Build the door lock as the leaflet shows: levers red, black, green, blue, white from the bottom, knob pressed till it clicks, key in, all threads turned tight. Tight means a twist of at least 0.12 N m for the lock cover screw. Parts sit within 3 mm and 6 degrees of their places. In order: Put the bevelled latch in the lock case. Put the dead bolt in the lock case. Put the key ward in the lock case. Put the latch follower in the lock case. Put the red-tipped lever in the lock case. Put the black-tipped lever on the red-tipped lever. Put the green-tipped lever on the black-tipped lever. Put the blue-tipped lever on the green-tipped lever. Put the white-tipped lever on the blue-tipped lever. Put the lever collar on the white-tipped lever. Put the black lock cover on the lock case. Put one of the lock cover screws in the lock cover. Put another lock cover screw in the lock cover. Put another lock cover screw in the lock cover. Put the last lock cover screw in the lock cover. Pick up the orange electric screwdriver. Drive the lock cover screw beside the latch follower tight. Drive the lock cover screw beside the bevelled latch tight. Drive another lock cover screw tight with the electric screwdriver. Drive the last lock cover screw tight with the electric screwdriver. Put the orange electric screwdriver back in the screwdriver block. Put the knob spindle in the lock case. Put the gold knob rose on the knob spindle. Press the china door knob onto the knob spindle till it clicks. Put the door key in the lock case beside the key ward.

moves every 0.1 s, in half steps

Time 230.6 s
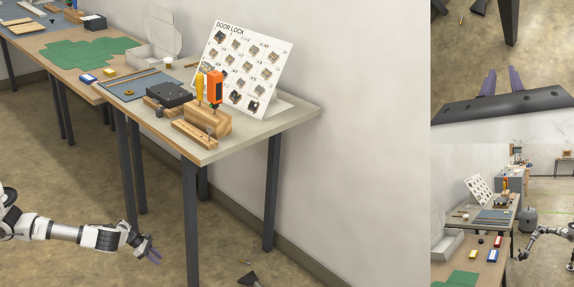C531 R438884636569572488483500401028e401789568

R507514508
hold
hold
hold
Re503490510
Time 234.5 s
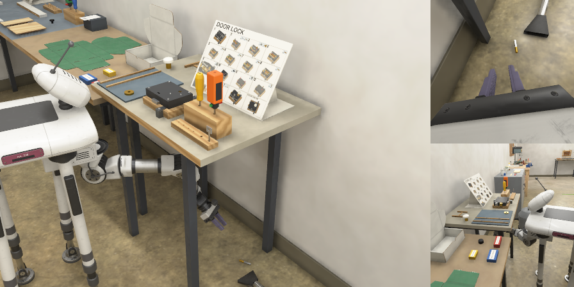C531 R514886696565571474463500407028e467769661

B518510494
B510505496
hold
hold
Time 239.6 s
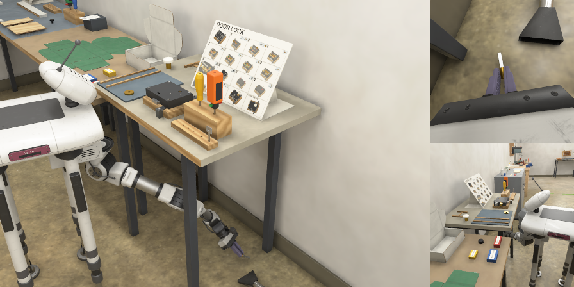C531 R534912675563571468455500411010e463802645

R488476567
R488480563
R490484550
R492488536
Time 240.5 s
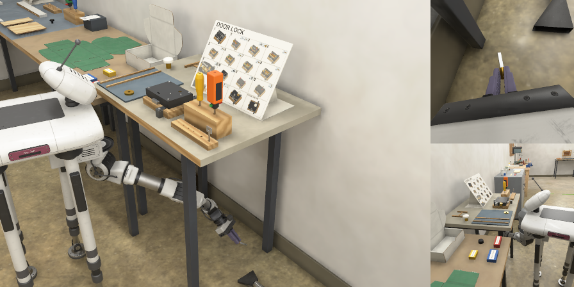C531 R531907690563571468454500411010e464800653

hold
B498499501
B492497502
B483493505
B473490507
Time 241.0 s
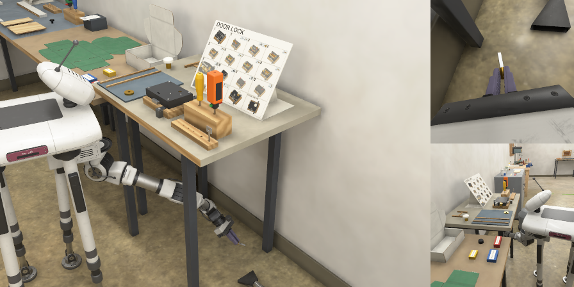C531 R528907689563571468455500411010e462800652

B464487510
B457484512
B451480515
B445478516
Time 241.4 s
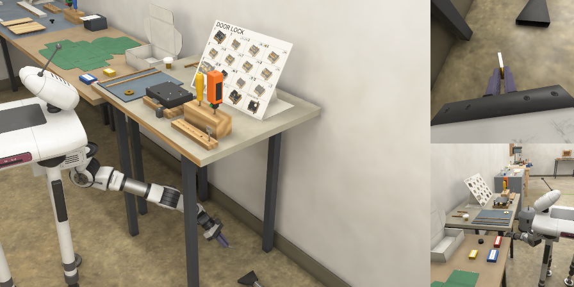C531 R514907683564571471458500409010e448800643

B440476517
B436475518
B434474519
B433474520
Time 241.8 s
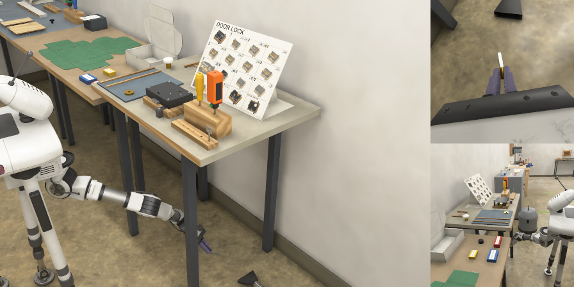C531 R492907672566571474463500407010e429800629

B433474520
B435474519
B437475518
B442477517
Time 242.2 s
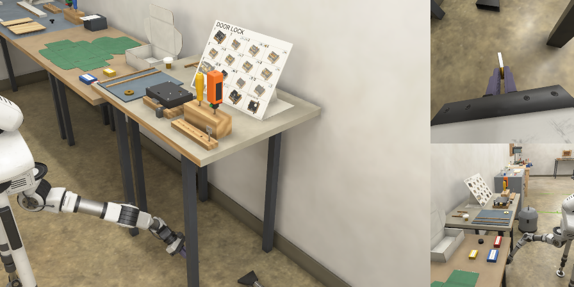C531 R469907659567571478468500405010e409800613

B447479516
B453482514
B460485511
B468488509
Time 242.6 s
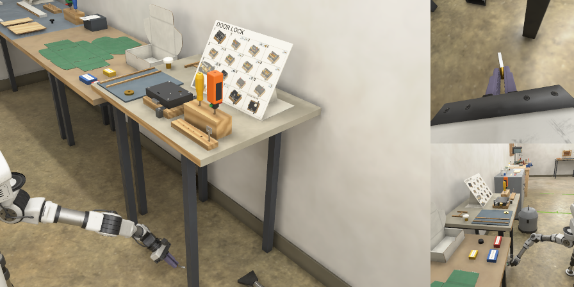C531 R453906649568571481472500404010e394800600

B477491507
B485494504
hold
hold
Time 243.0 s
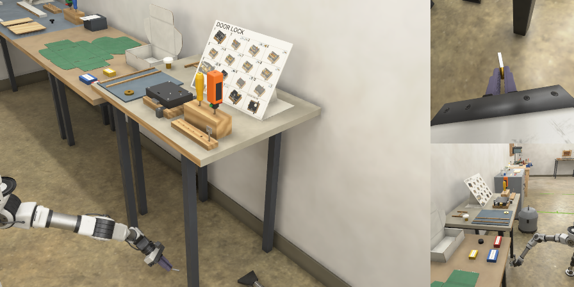C531 R448906645568571482473500404010e390800595

hold
hold
hold
R494496505500494503500
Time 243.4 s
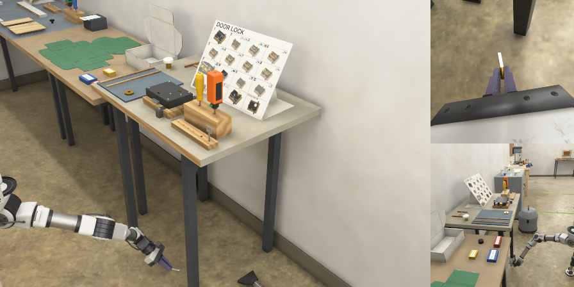C531 R448907646568571482474500404010e390800596

R482488511500486507500
R467478520499476514500
R451470528499466522500
R434460541497452528500
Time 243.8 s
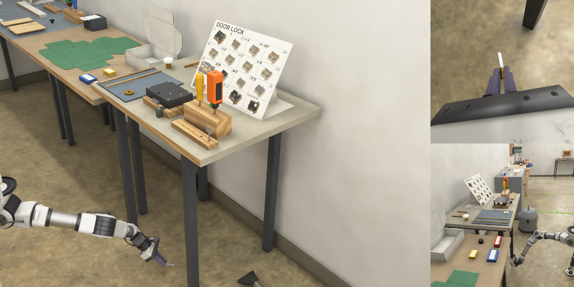C531 R440902651562579494494498400010e393793591

R422452544498444533500e520432460
R414446541498440536500e516436452
R413442532497438538500e511442448
R411436518489438534500e508438456
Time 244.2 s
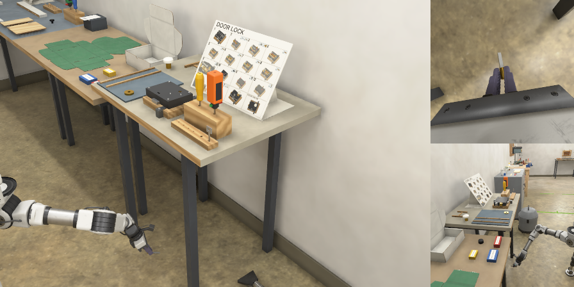C531 R422890658538591514537498407010e396780582

R410432503484438531500
R408428483478438529500
R410422470476438529500
R414420461474438528500
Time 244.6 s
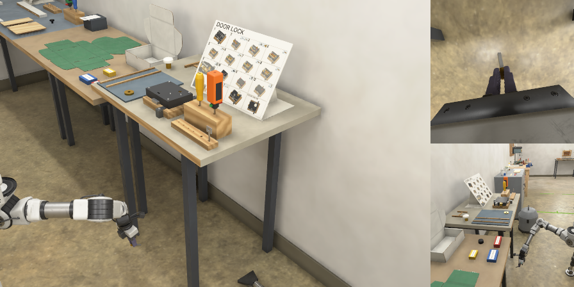C531 R404875654514599510574497433010e397762578

R422418454472438527500
R436412445472440521500
R452406437468440516500e487438478
R470404430466440509500e487454470
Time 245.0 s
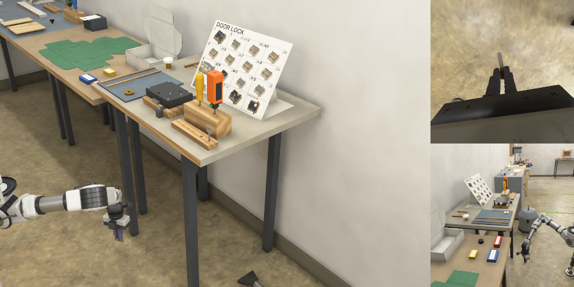C531 R392856643500600492596497471010e394747575

R482402427464440508500e488466463
R491398426464440505500e486472462
R498396429464442505500e487484460
R511392438466442499500e489494464
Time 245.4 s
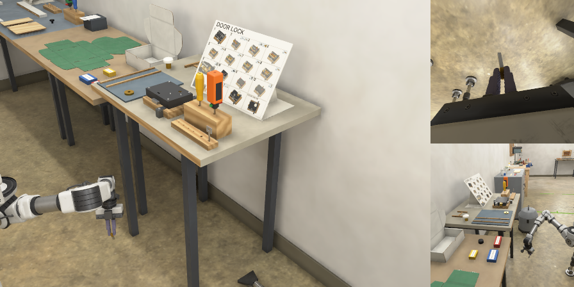C531 R390835628506595468599498513010e391740566

R524388448466442492500e487480470
R538386459468444486500e481454486
R548386469469446484500e480454487
R554386475472448484500e475452484
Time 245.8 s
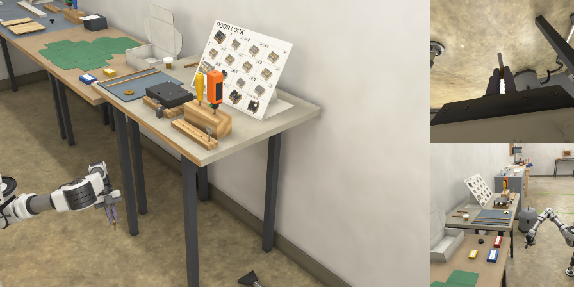C531 R398812620530585456586496552010e388733561

R553392480474450485500e469446482
R546404485476456485500e477464478
R537422488480464487500e482482477
R526446492486474492500e486486482
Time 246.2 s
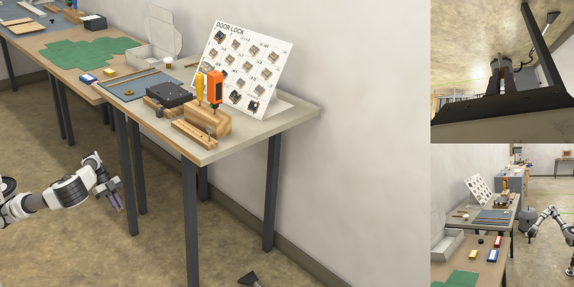C531 R407793617551574455567499575010e383726556

R516464495492484494500
R510482497
R504496498498498499500
hold
